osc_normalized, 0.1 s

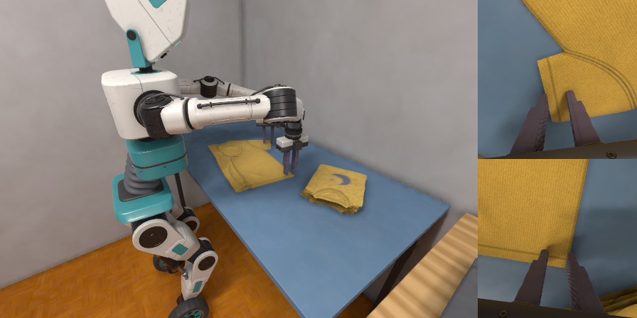R 540 -221 26, 0 0 -100, 100 -9 0, 28. L 643 86 25, 16 21 -96, -80 60 0, 28. Base. Camera -30 -824 555, 41 77 -50, 87 -48 -4

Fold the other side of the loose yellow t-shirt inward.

[0.004, -0.003, -0.015, 0.000, 0.000, 0.000, 0.56, 0.005, -0.003, -0.014, 0.000, 0.000, 0.000, 0.56, 0.000, 0.000, 0.000]
